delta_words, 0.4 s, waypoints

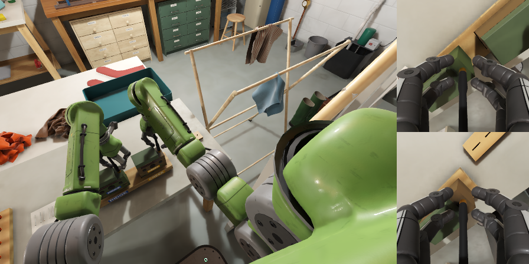R -160 613 434, 0 100 1, 99 0 -17, 24, tips 19 -20 147, 18 20 147, -18 20 147, -18 -20 147. L -304 616 341, 1 100 0, 99 -1 -16, 24, tips 18 20 147, 18 -20 147, -18 -20 147, -18 20 147. Base. Camera 1623, 0 79 62, 100 0 0

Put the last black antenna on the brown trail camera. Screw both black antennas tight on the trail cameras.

R left 14 up 1 near 4 ccw 46 open 1t500500500i500500500m500500500r500500500 L left 14 near 5 ccw 47 open 1t500500500i500500500m500499500r500500500 B500500500
